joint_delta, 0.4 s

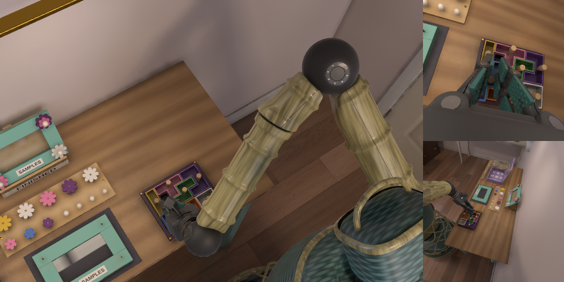R joints 130 -14 74 125 77 72 134, 419 284 83, 62 10 -78, 16 -99 0, 12. Torso joints 507. Camera 19 475 1532, 34 -23 -91, -37 -92 10

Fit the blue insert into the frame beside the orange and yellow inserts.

R494494491501490498509488
